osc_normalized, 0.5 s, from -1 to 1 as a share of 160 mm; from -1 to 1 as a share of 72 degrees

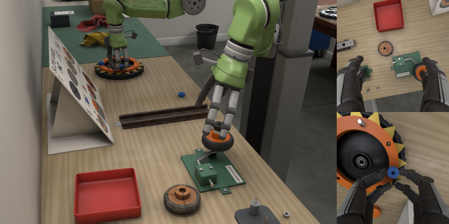R 489 -230 875, 0 0 -100, -25 97 0, 21, tips 18 -17 147, 18 20 146, -18 12 145, -18 -11 145. L 399 528 1030, 32 -1 -95, -26 -96 -8, 126, tips 18 74 147, 18 -74 147, -18 -74 147, -18 74 147. Base. Camera 706 1192 1438, -26 -84 -48, -96 29 1

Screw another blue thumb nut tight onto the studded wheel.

[-0.042, -0.102, -0.003, 0.000, 0.002, -0.811, 0.92, -0.001, -0.003, -0.001, 0.000, 0.007, -0.003, 0.000, 0.004, 0.003, 0.000, -0.004, 0.003, 0.000, 0.000, 0.000, 0.000, 0.000, 0.000, -1.00, 0.000, 0.000, 0.000, 0.000, 0.000, 0.000, 0.000, 0.000, 0.000, 0.000, 0.000, 0.000, 0.000, 0.000, 0.000]
